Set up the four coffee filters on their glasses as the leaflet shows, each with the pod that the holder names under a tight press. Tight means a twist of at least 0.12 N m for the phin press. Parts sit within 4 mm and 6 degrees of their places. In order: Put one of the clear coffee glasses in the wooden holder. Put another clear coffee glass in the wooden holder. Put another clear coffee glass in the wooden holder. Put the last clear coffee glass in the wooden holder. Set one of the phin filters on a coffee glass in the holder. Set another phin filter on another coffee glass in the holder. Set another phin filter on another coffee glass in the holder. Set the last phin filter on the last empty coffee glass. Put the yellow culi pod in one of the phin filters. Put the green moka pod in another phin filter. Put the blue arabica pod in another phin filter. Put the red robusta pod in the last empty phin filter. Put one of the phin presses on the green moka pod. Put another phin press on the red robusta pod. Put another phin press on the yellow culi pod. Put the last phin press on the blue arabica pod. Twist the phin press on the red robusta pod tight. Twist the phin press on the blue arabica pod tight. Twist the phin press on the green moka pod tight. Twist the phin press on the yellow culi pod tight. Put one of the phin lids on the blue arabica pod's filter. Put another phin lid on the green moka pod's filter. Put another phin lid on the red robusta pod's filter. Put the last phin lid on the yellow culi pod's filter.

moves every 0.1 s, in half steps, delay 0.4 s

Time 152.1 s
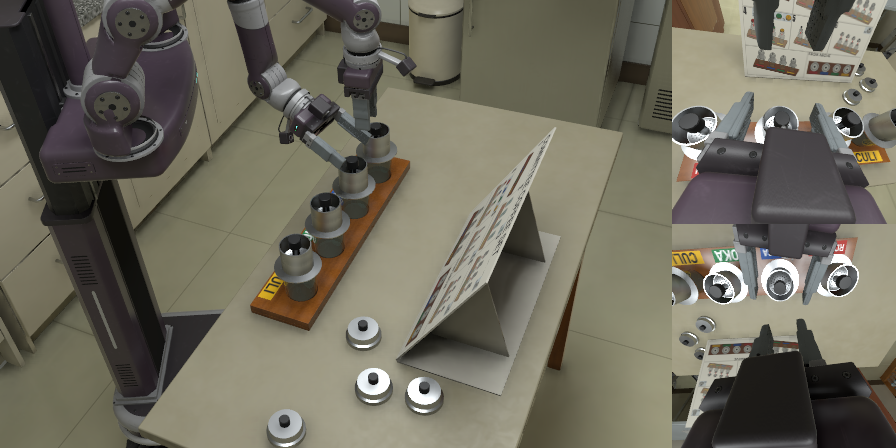C542 R501719565500600501518499598036e442626556 L496739568574544449443500418082e435647609

hold
hold
R491518507500498500500 L496518498
R482542512500496500500 L496540498500502500500
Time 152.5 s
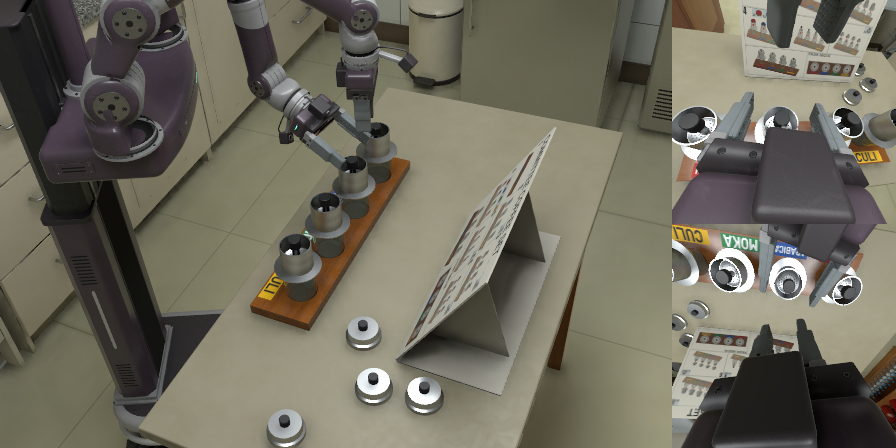C542 R500718564500600500512500599036e441625556 L496739568574544449443500418082e435647609

R471566518500494500500 L498556499
R466578520502494501500 L499558502
R468570519502494501500 L497548503
R477550514500496500500 L495534502
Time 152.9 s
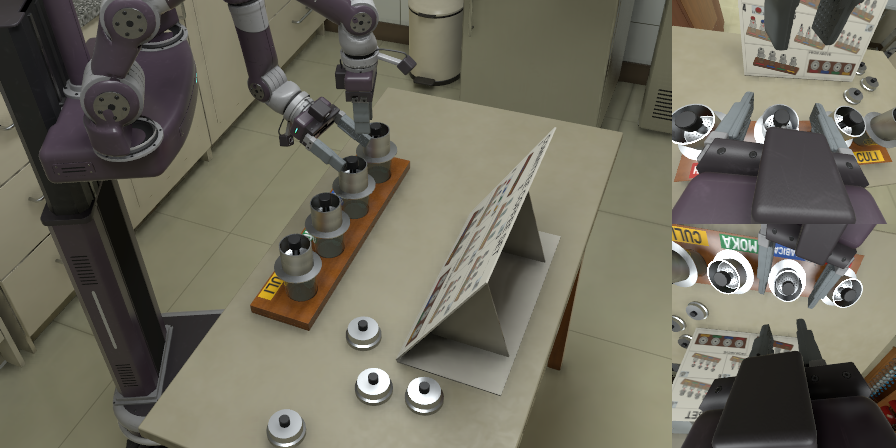C542 R499723565500600500511500599036e442627556 L495743567574544448443500418082e437651608

R485526509 L496516500
hold
R497498501
L499498502500500500471
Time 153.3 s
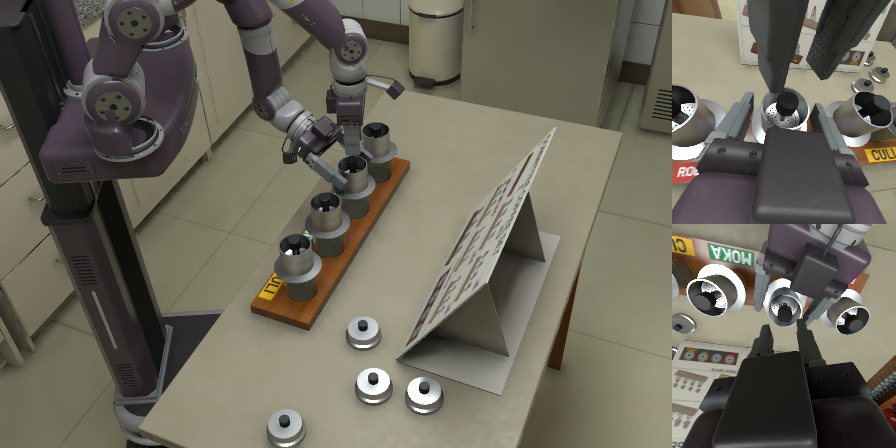C542 R493738569499600500507500600036e445632559 L496754567573544448442500418082e440661606

hold
hold
hold
hold
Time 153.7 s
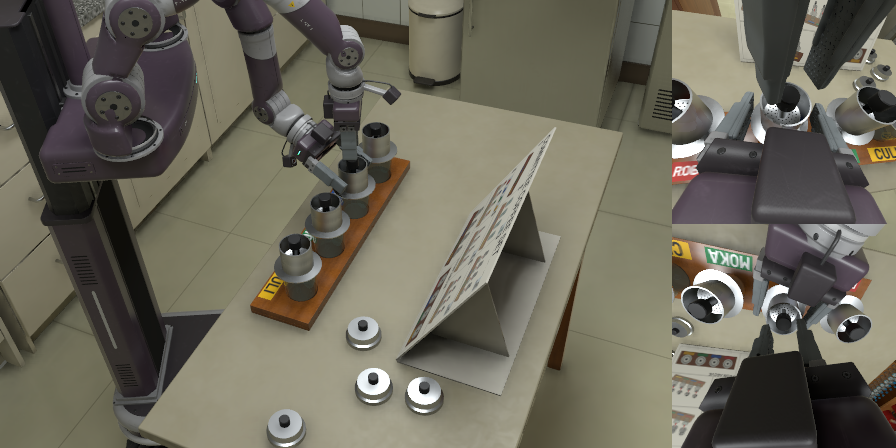C542 R492739570500600500507500600036e445632560 L495755567573544448442500418065e440661606

L497498501500500500492
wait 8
R498498504
hold
hold
hold
R498514499501498498500
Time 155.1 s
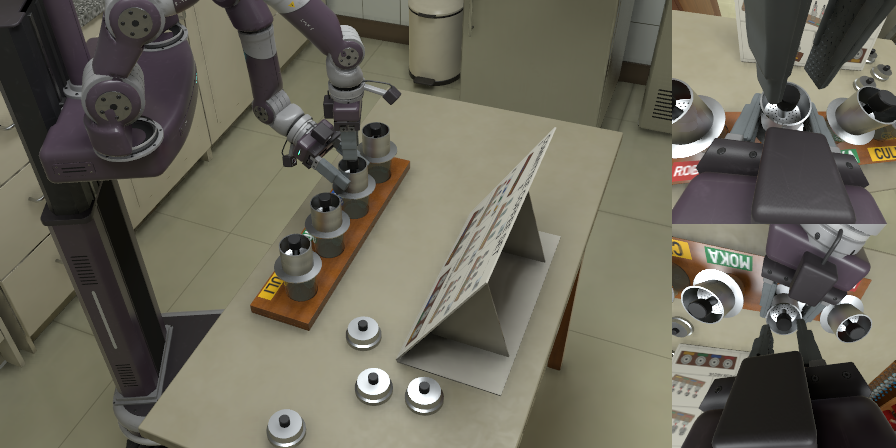C542 R493739570500600500507500600036e445632560 L495755567573544448442500418059e440661606

R498528499
R497528501
R497522501498500499500
R497512501
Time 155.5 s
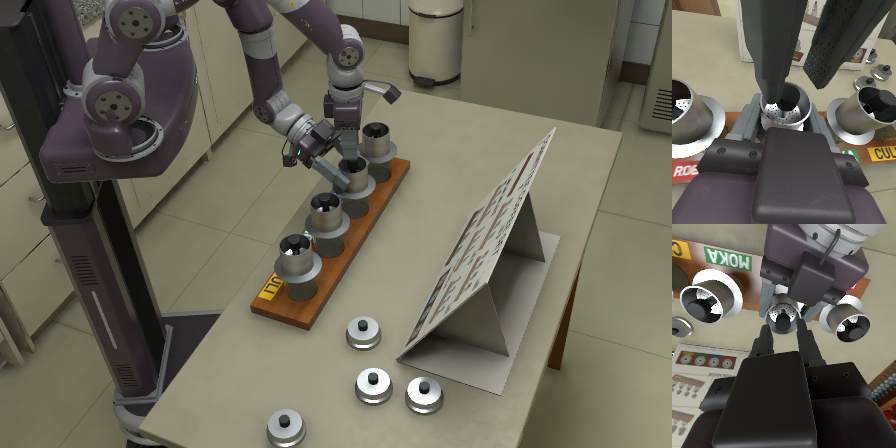C542 R493739570500600500507500600036e445633560 L495755567573544448442500418059e440661606

hold
hold
R497498501500500500476
hold
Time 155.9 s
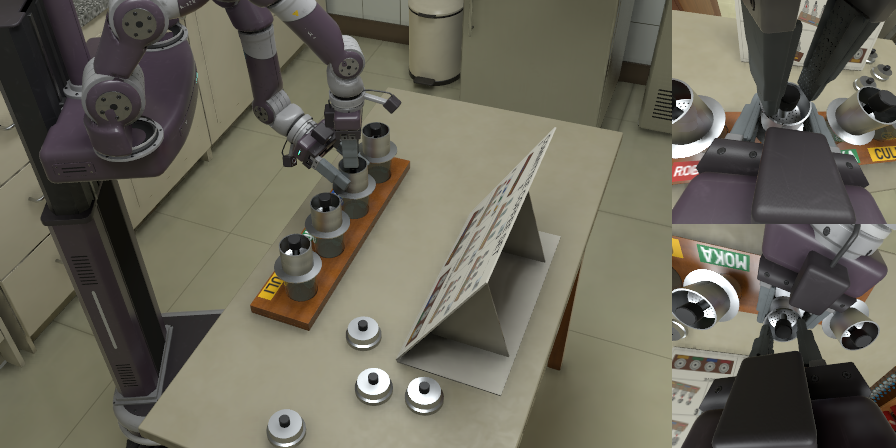C542 R493745570500600500506500600036e447636560 L495755568573544448442500418059e440661606

hold
hold
R499498502500508500500
R499500502500546500500
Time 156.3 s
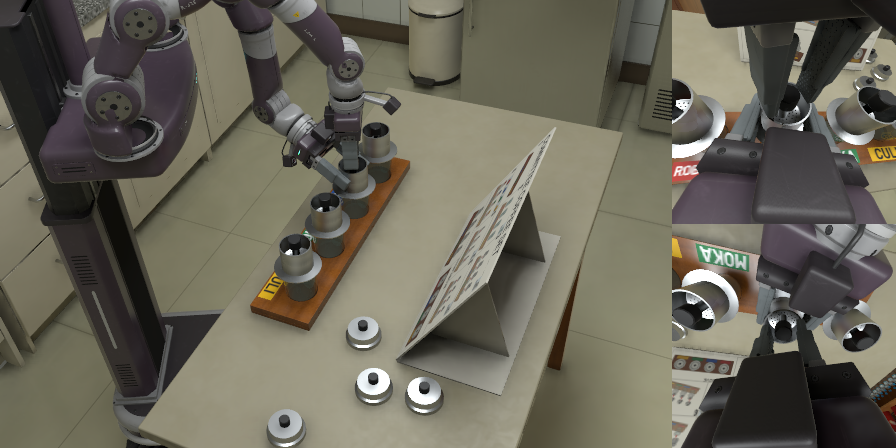C542 R493745570500600500506500600024e447636560 L495755568573544448442500418059e440661606

R499500502501586498500
R497500501501606498500
R497500501500610500500 L498498499
R497500501500610500500
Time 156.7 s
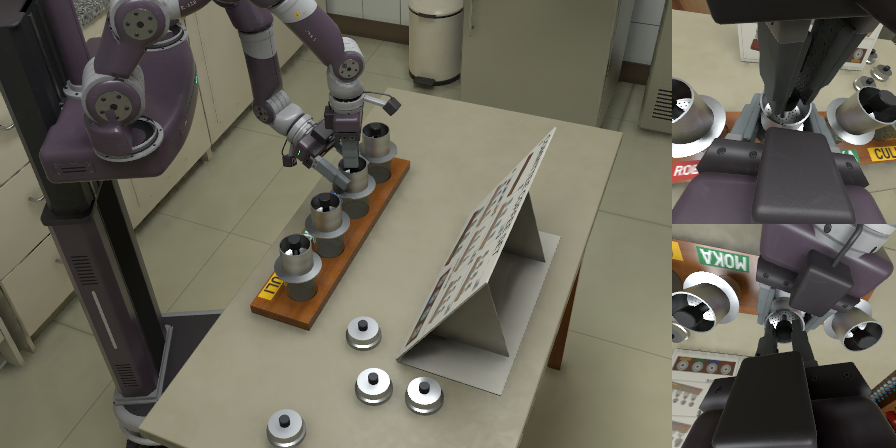C542 R493745570500600500520500598023e447636560 L495755568573544448443500418059e440661606

R497500501500610500500
R497500501500610500500
R497500501500610500500 L500498500500500500500
R496500500500610500500
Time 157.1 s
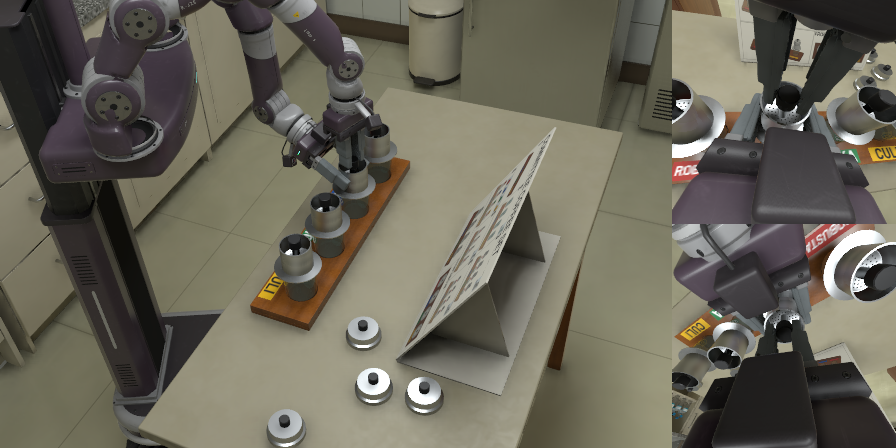C542 R493745570501600500584500554023e447636560 L495755567573544448442500418059e440661606

R496500500502610501500
R496500500502610501500
R496500500499610502500 L500498500
R495500502499610502500
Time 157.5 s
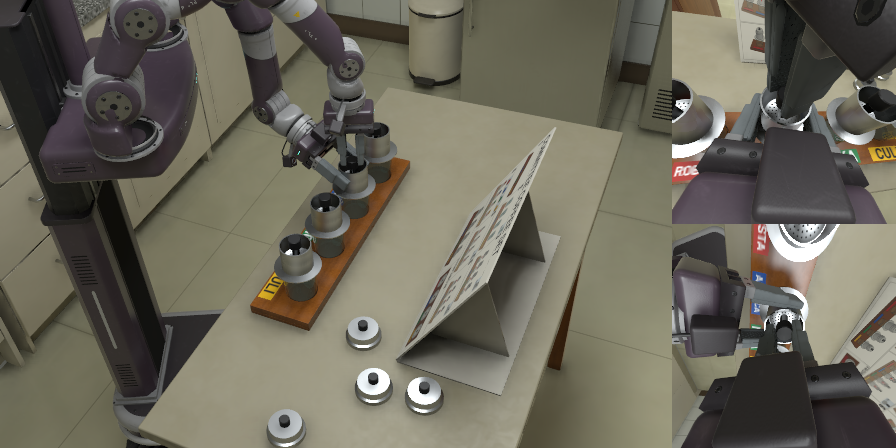C542 R493745570501600499597499475023e447636560 L495755567574544448442500418059e440662606

R495500502500610500500
R495500502500610500500
R495500502502610501500
R495500502502610501500
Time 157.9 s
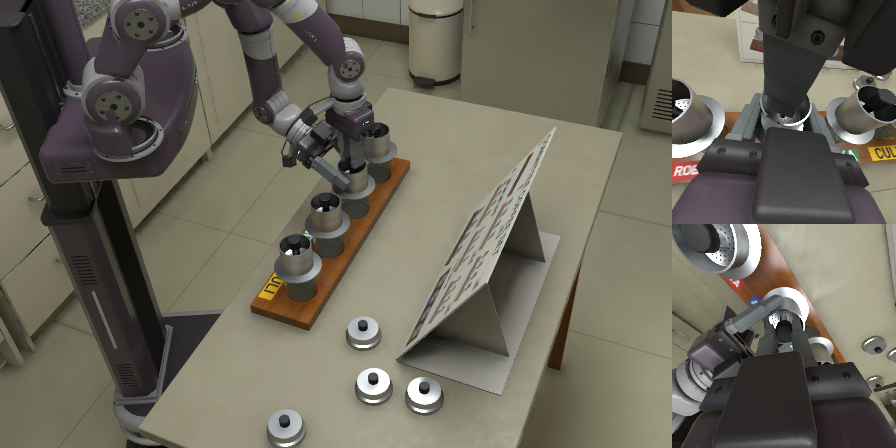C542 R493745570500600499547499412023e448636560 L495755567574544448442500418059e440661606

R495500502500612500500
R494500504500610500500
R494500504502610501500
R496500505502610501500
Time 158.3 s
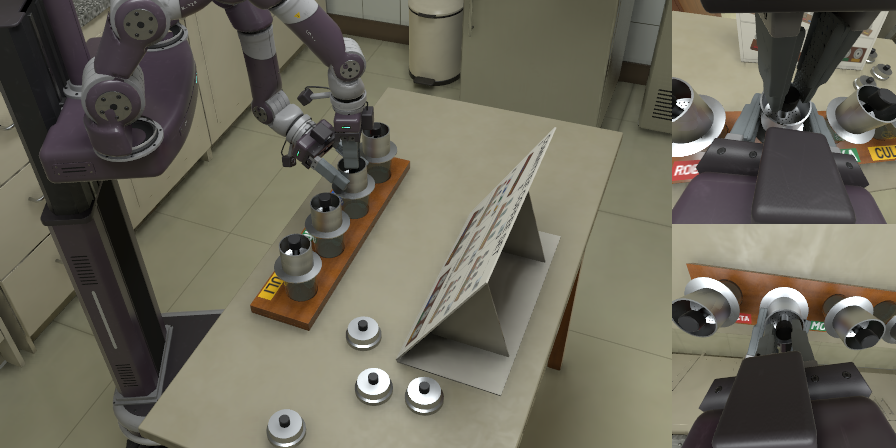C542 R493745569500600500468500405023e448636560 L495755568574544448442500418059e440661606

R496500505502610501500
R496500505500610500500
R496500505500610500500
R498500506501610498500
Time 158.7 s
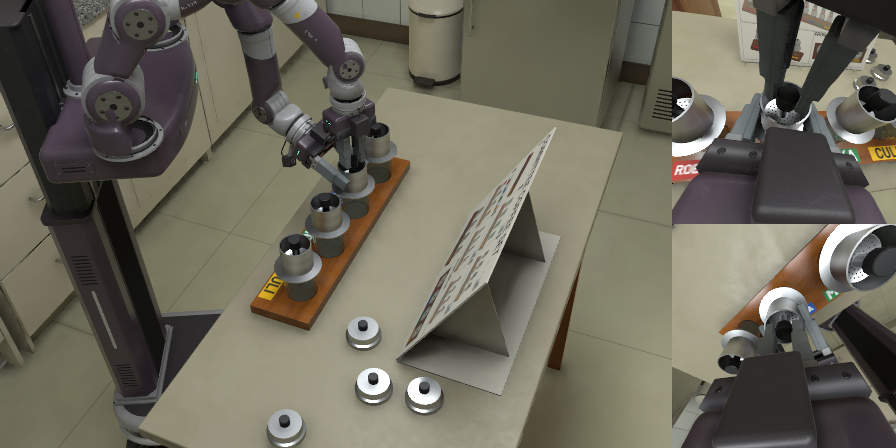C542 R493745569500600500409500460023e448636560 L495755568574544448443500418059e440661606

R498500506501610498500
R498500504503610499500
R498500504502602501510
R498500504500566500508
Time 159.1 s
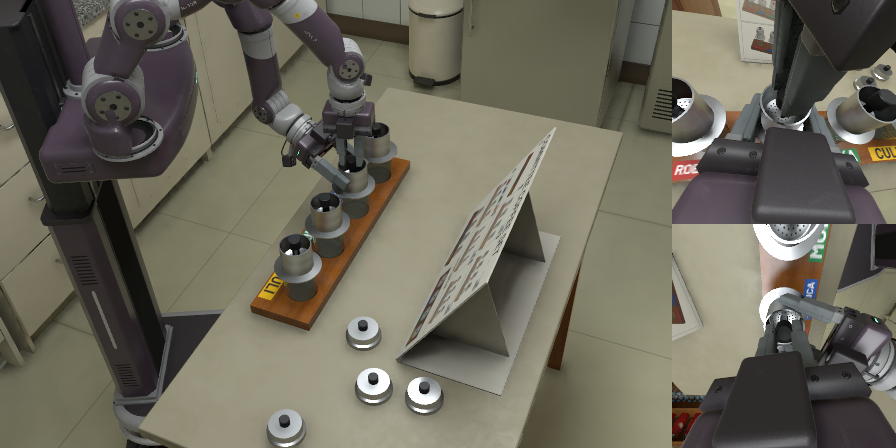C542 R493745569500600500408500539023e448636560 L495755568574544449443500418059e440661606

hold
hold
R497498501500492500500
R497498501500454500500
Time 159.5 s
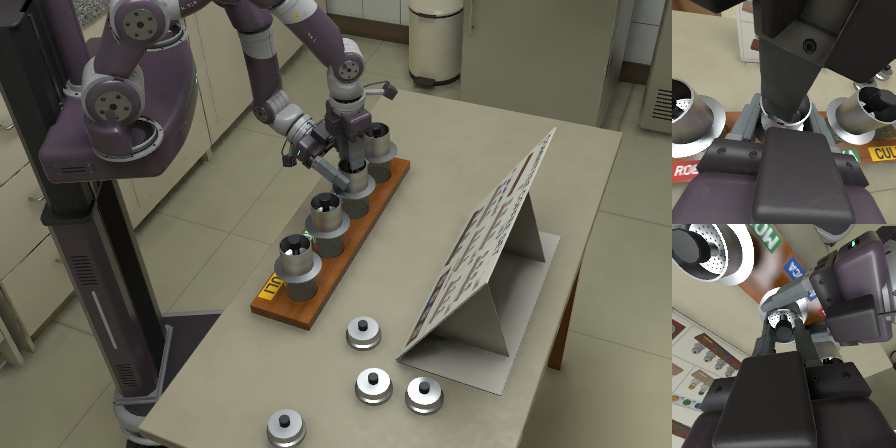C542 R493746570500600500454500589032e448636560 L495755567573544448442500418059e440661606

R497498501502412501500
R498498499502390501500
R498498499501388498500
R497498501501388498500
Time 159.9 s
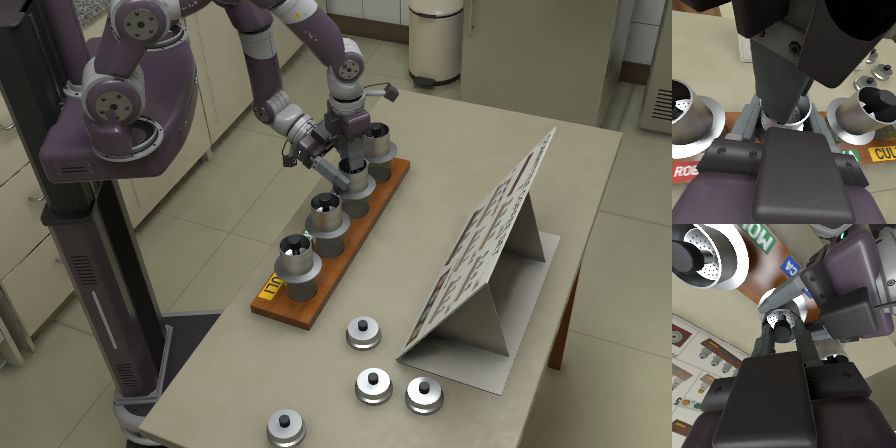C542 R493746570500600500443500582031e448636560 L495755567573544448442500418059e440661606

R497498501500388500500
R497498501500386500500
R497498501500386500500
R497498501500388500500
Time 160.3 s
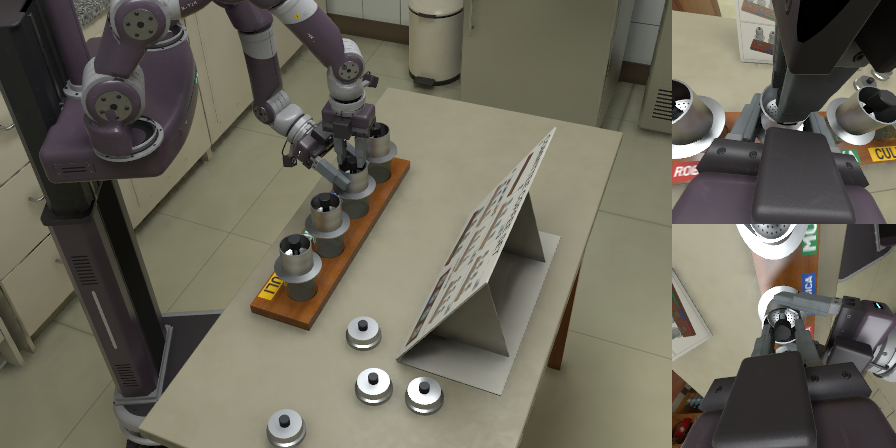C542 R493746570500600501401500515031e447636560 L495755567573544448442500418059e440661606

R499498502500388500500
R498498499500388500500
R498498499500388500500
R497498501500388500500
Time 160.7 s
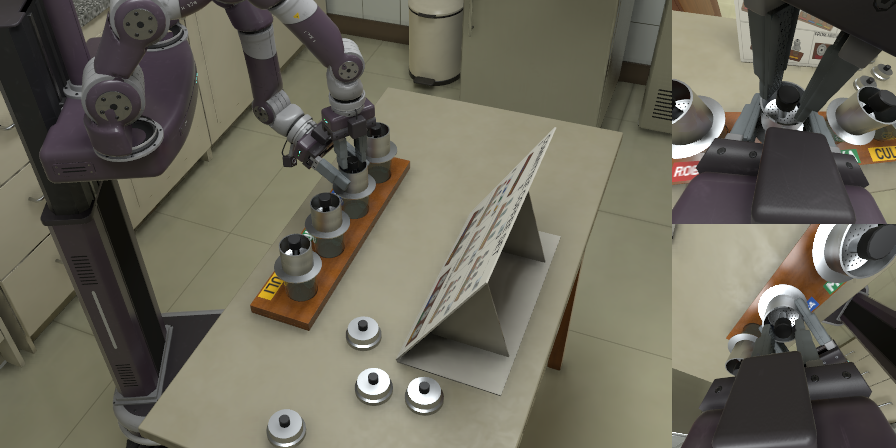C542 R493745570500600501423500436031e448636560 L495755567573544448442500418059e440661606

R497498501500388500500
R497498501500388500500
R500498500500388500500
R500498500498388499500
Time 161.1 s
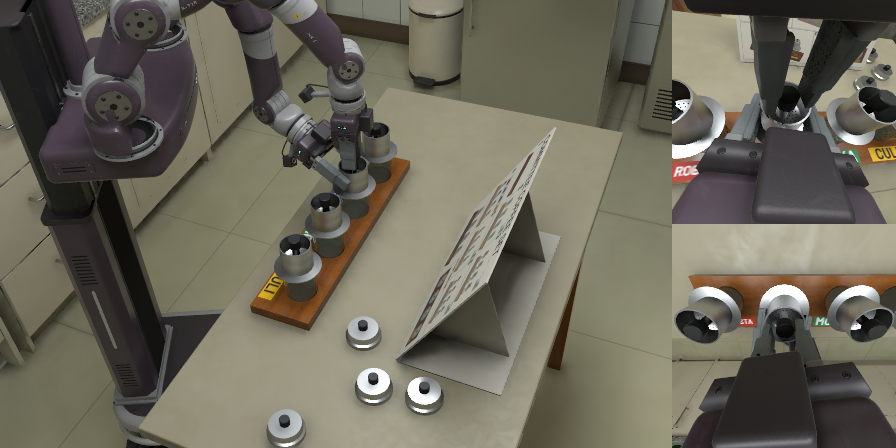C542 R493745570500600500496500400031e448636560 L495755567573544448442500418059e440661606

R497500501498388499500
R497500501500388500500
R497498501500396500500
R498498499500434500500
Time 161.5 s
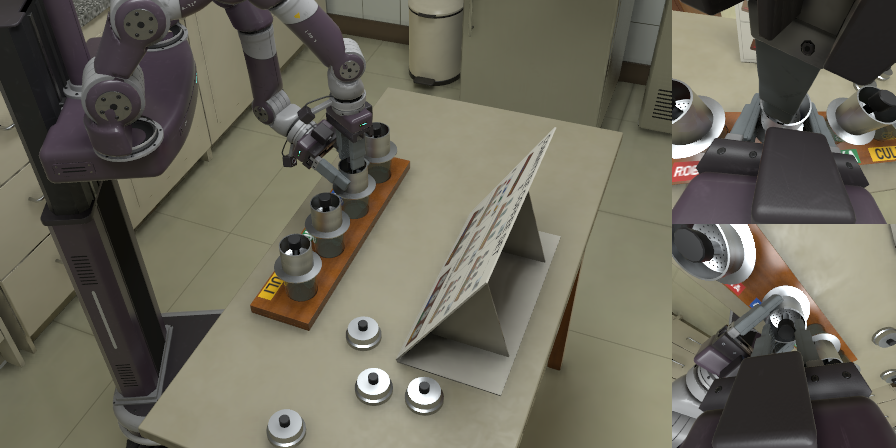C542 R493745570500600500572500430031e448636560 L495755567573544448442500418059e440661606

R497498501
hold
hold
R498498499500500500481
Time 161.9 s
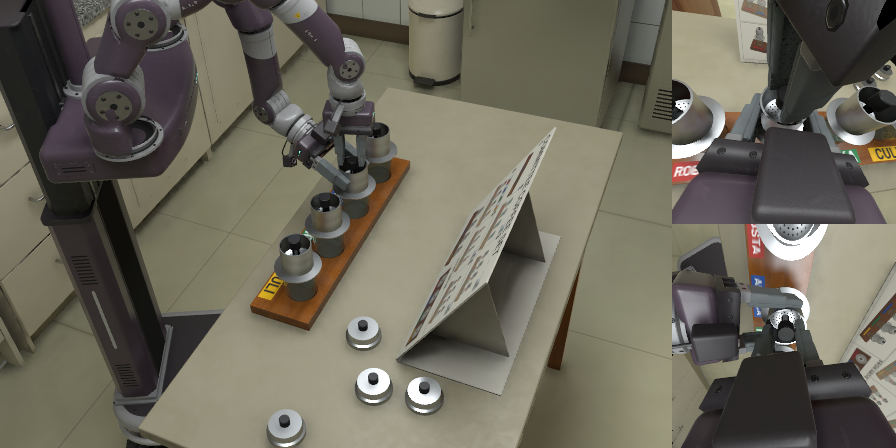C542 R493746570500600500600500493031e448636560 L495755567573544448442500418059e440661606

hold
hold
hold
R496498500500508500500
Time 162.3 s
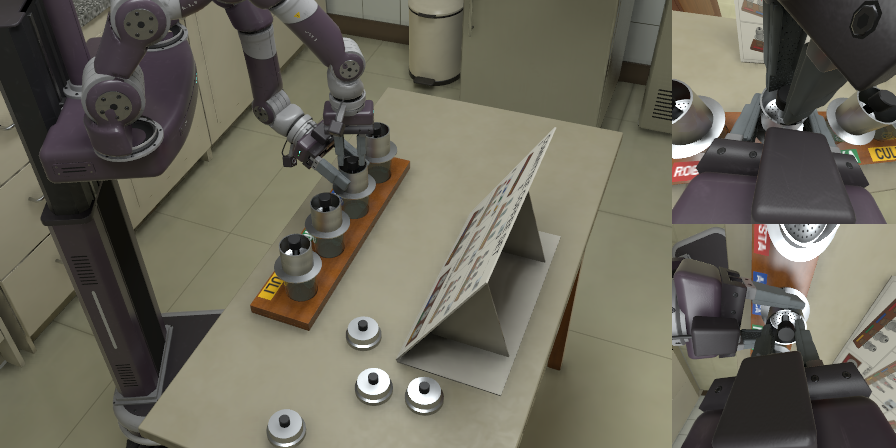C542 R493745570500600500600500494027e448636560 L495755567573544448442500418059e440661606

R496498500500546500500
R496498500500588500500
R496498500500610500500
R495498502500614500500
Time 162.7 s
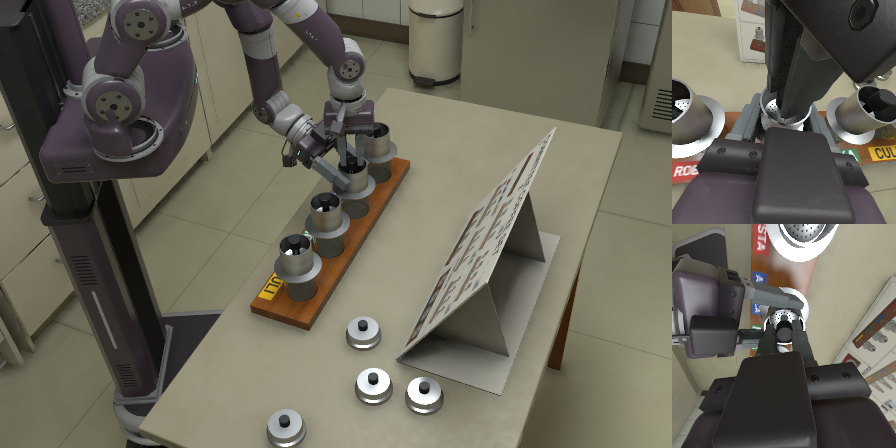C542 R493745570500600500600500492023e448636560 L495755567573544448442500418059e440661606

R495500502499612502500
R495500502499612502500
R495498502500614500500
R495498502500614500500
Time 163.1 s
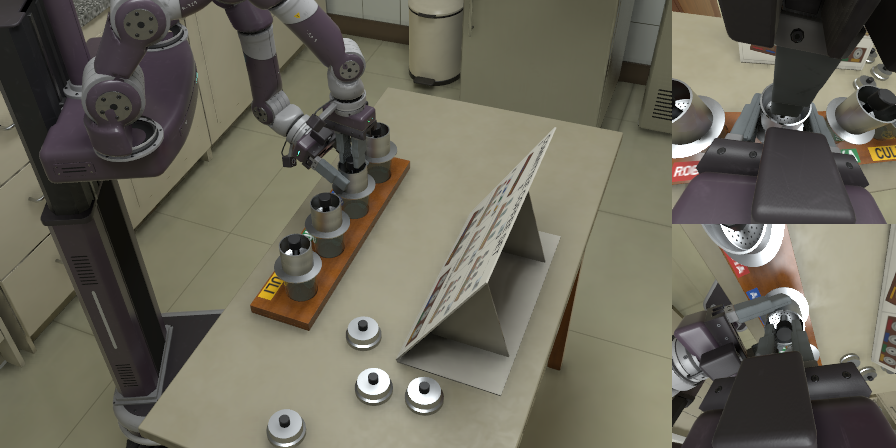C542 R493745570500600500569500428023e448636560 L495755567574544448442500418059e440662606

R495500502500614500500
R495500502502614501500
R494498504502612501500
R494498504502612501500
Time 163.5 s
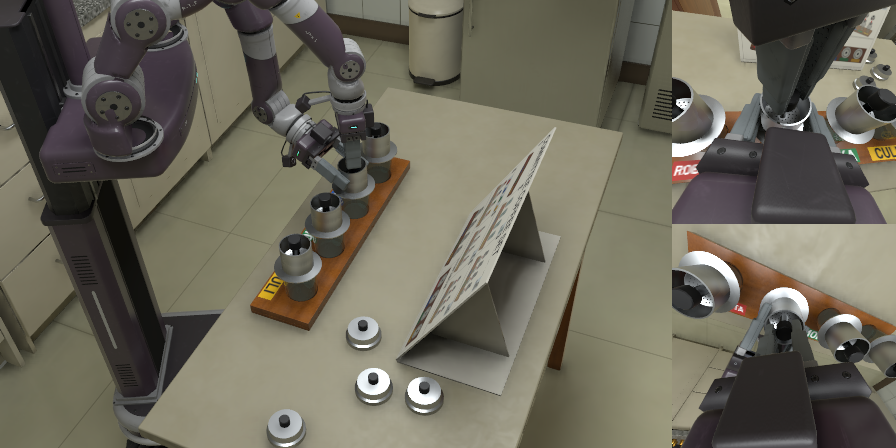C542 R493746570500600500493500400023e448636560 L495755568574544448442500418059e440661606

R494498504502614501500
R496500505502614501500
R496500505502614501500
R496500505502612501500
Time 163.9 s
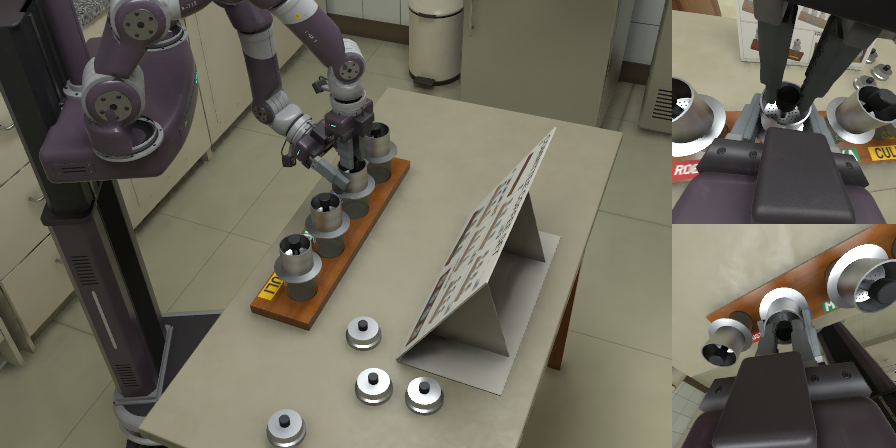C542 R493746569500600500422500438023e448636560 L495755568574544448443500418059e440661606

R498500506500612500500
R498500506500614500500
R498500506500614500500
R498500504501606498510
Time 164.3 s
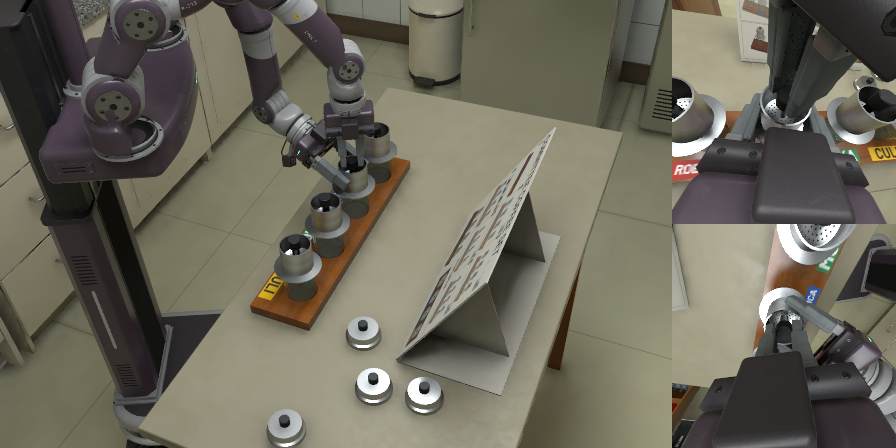C542 R493746569500600500401500516023e448636560 L495755568574544449443500418059e440661606

R498500504501566498508
R497498503500516500500
R497498501500458500500
R497498501500414500500
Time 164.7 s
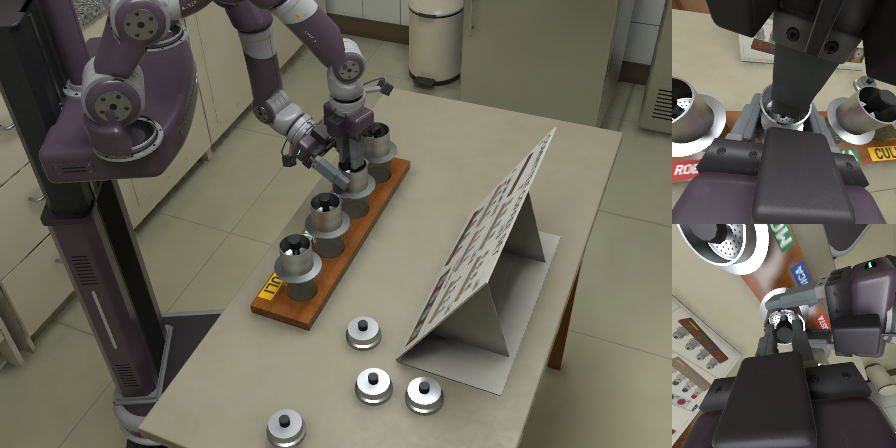C542 R493746570500600500444500583033e448636560 L495755568573544448442500418059e440661606

R497498501502394501500
R497498501502390501500
R498498499500390500500
R498498499500390500500
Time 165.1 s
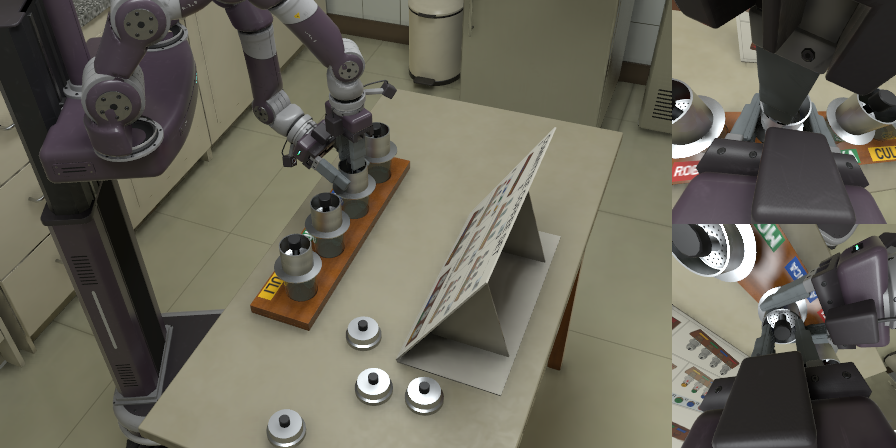C542 R493746570500600500428500569031e448636560 L495755567573544448442500418059e440661606

R497498501500390500500
R497498501500390500500
R497498501500390500500
R499498502500390500500
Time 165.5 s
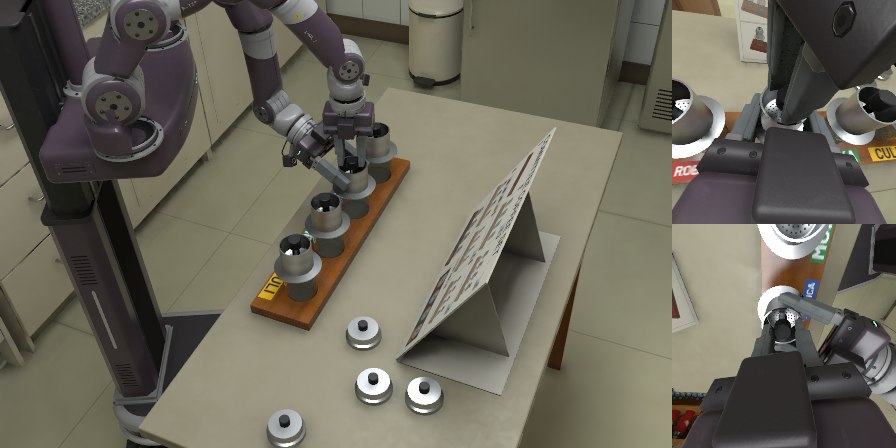C542 R493746570500600500400500494031e448636560 L495755567573544448442500418059e440661606

R499498502500390500500
R497498501500390500500
R498500499500390500500
R498500499500390500500
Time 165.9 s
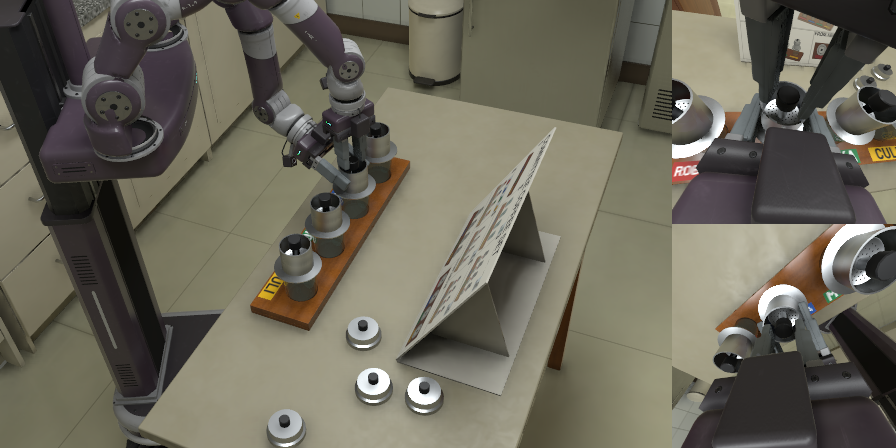C542 R493746570500600500436500423031e448636560 L495755567573544448442500418059e440661606

R498498499500390500500
R497498501500390500500
R497498501500390500500
R497498501500390500500
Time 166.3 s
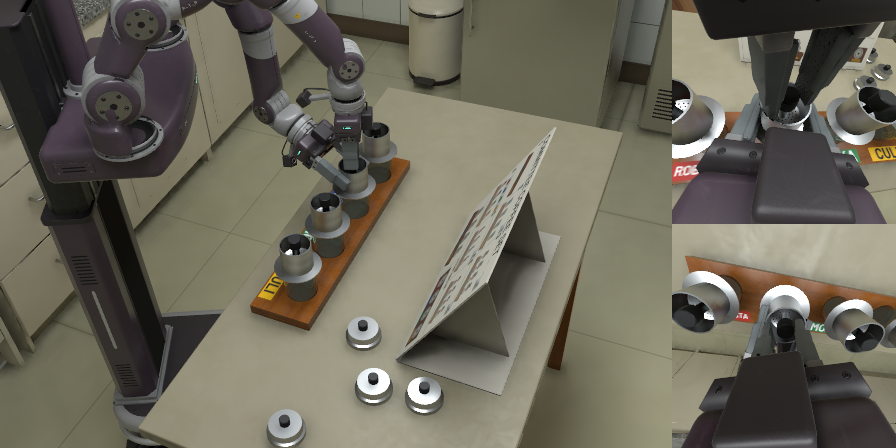C542 R493746570500600500513500401031e448636560 L495755567573544448442500418059e440661606

R497498501500390500500
R497498501500390500500
R497498501500390500500
R500498500500390500500
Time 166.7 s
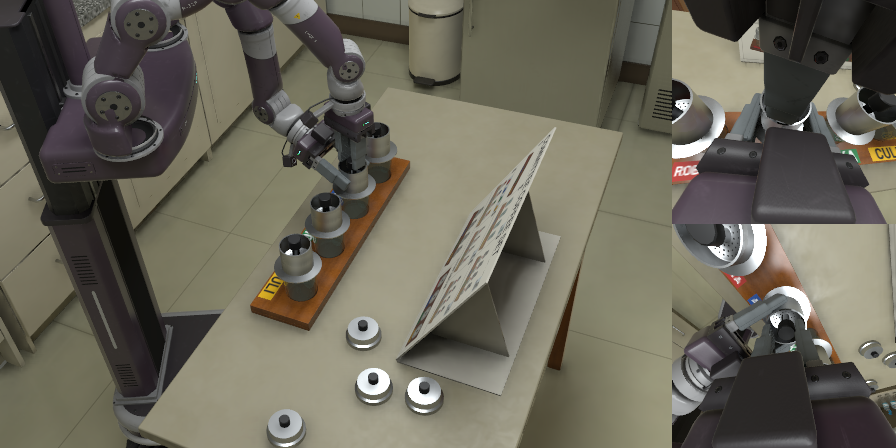C542 R493746570500600500582500443031e448636560 L495755567573544448442500418059e440661606

R500498500500390500500
R497498501501390498500
R497498501501390498500
R497498501500390500500
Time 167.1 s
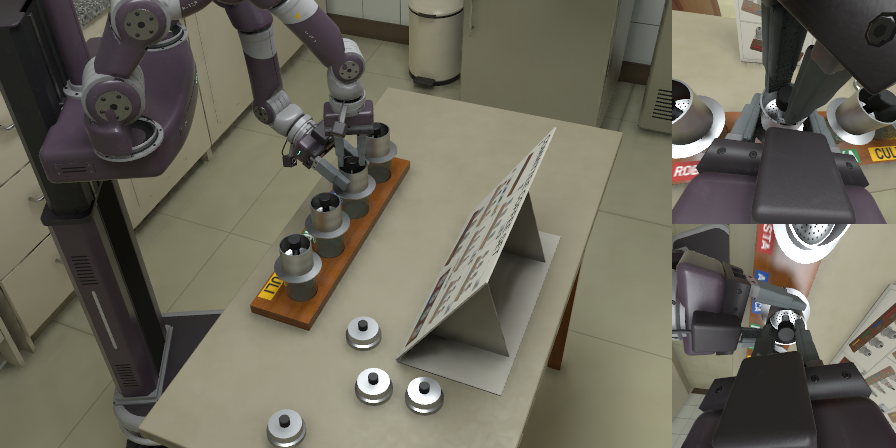C542 R493746570500600500598500521031e448636560 L495755567573544448442500418059e440661606

R497498501500390500500
R497498501500398500500
R498498499501436498500
R498498499501476498500
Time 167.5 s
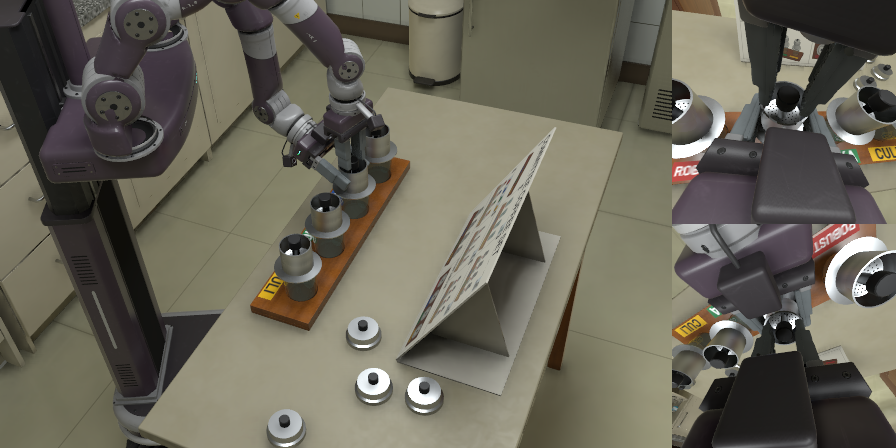C542 R493746570500600500551500586031e448636560 L495755567573544448442500418059e440661606

hold
hold
R499500502500502500481
hold
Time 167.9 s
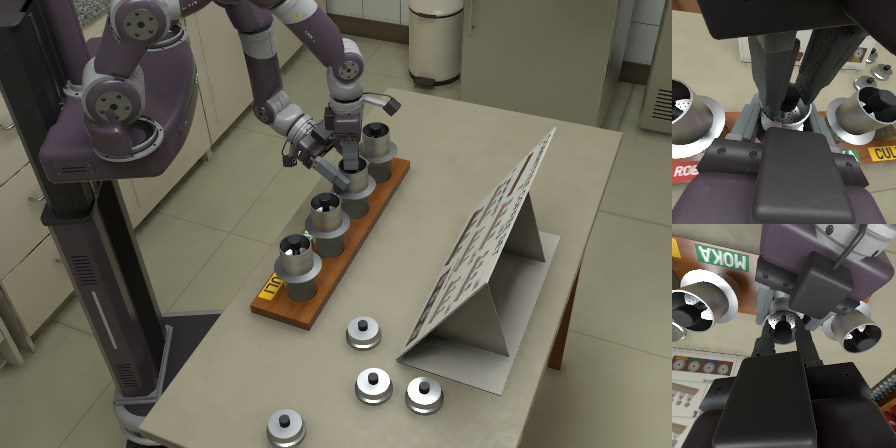C542 R493746570501600500504500600031e448636560 L495755567573544448442500418059e440661606

R497498501
hold
R497498503500506500500
R498498504500546500500
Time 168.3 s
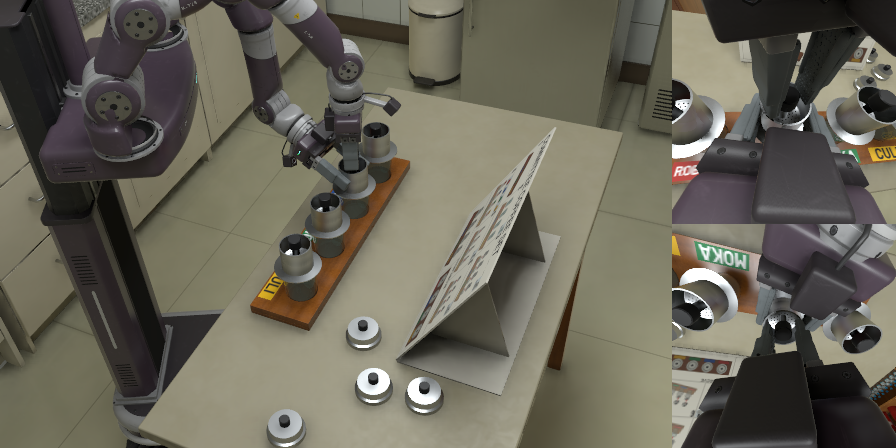C542 R493746570500600500505500600024e448636560 L495755568573544448443500418059e440661606

R498498504500588500500
R497498503500606500500
R497498501500610500500
R497498501500612500500
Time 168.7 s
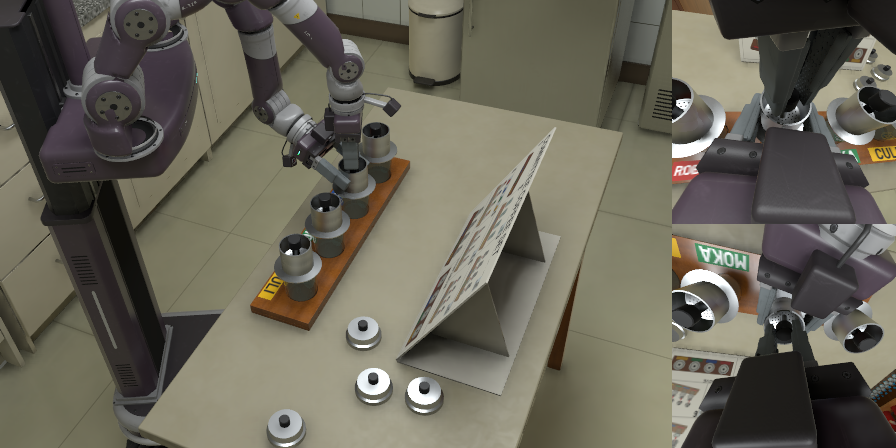C542 R493746570500600500518500598024e448636560 L495755568573544448443500418059e440661606

R497498501500612500500
R497498503500610500500
R497498503500610500500
R496498500500610500500
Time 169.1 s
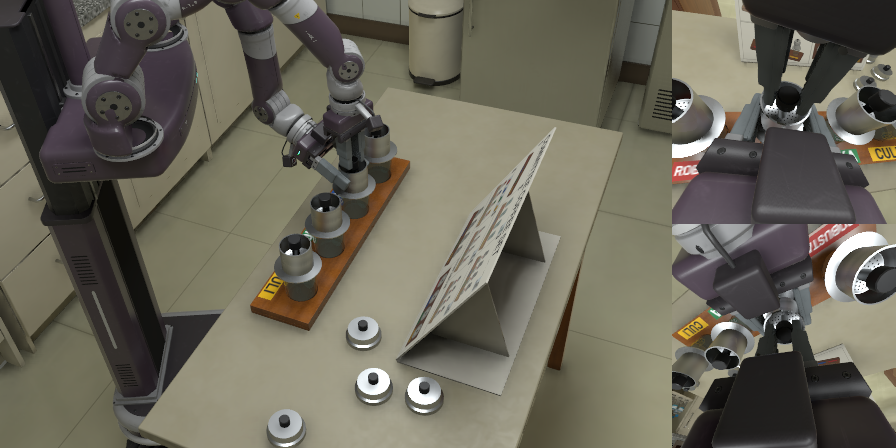C542 R493746570501600500584500555024e448636560 L495755567573544448442500418059e440661606

R496498500500612500500
R496498500500612500500
R495498502502610501500
R495498502502610501500
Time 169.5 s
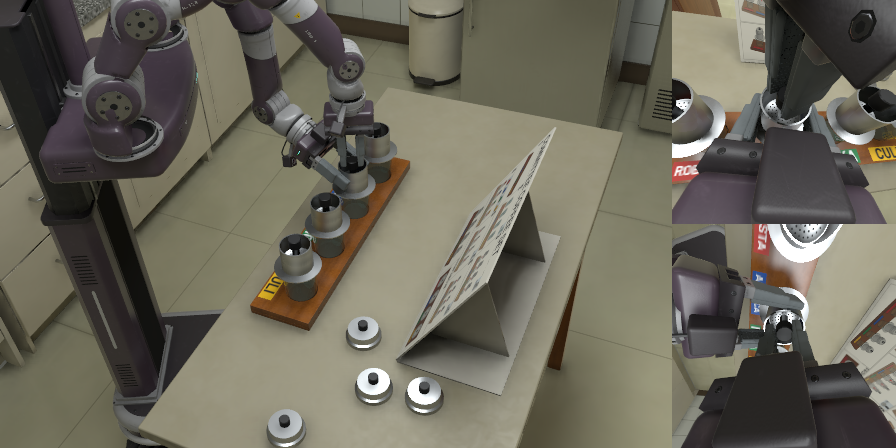C542 R493746570500600499597499476024e448636560 L495755567574544448442500418059e440661606

R495498502500610500500
R495498502499610502500
R495498502502610501500
R495498502502610501500
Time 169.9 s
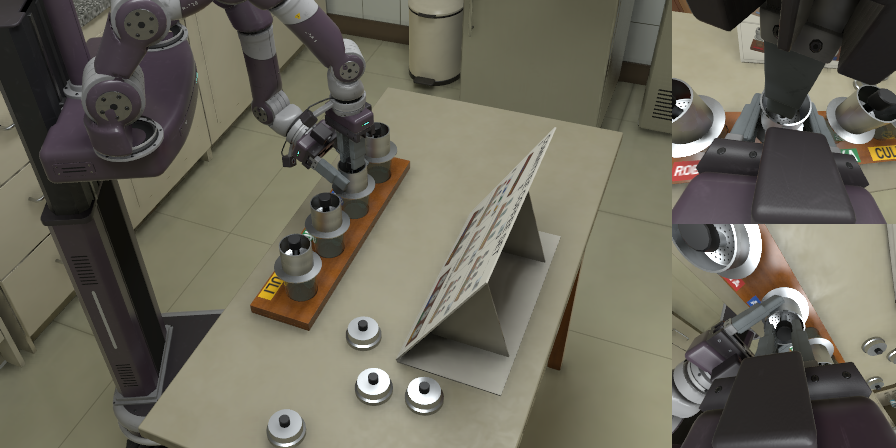C542 R493746570500600500548500412024e448636560 L495755568574544448442501418059e440661606

R495498502500610500500
R494498504500610500500
R496498505502612501500
R496498505502612501500
